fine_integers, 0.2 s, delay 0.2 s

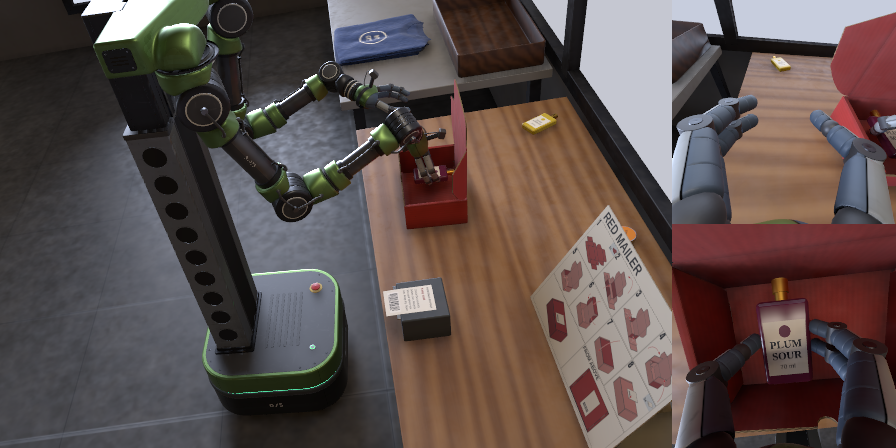R 591 9 63, 31 0 -95, 1 -100 0, 51, tips 0 -32 145, 12 35 147, -12 35 146. L 534 241 152, 94 0 -34, 0 -100 0, 58, tips 0 38 145, 12 -37 146, -12 -37 146. Base. Camera 518 -1466 1235, -11 74 -67, 99 2 -15
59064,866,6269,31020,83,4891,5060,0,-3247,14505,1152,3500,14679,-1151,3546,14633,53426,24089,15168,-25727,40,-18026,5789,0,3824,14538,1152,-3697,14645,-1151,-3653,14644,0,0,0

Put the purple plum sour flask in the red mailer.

58995,892,2458,31019,92,4925,3585,0,-1826,14193,1151,2028,14430,-1151,2324,14426,53428,24097,15168,-25722,45,-18025,5820,0,3850,14540,1152,-3732,14648,-1151,-3688,14648,-1,0,0
